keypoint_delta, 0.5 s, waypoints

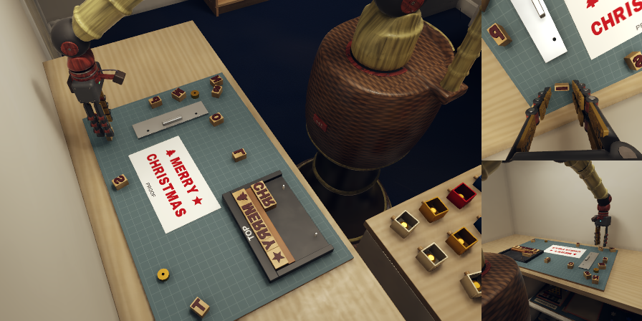R -370 821 739, 1 100 0, 3 0 -100, 44. Base. Camera 887, 0 80 60, 100 0 0

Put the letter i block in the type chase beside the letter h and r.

R499502499498500502498500502 B501500500
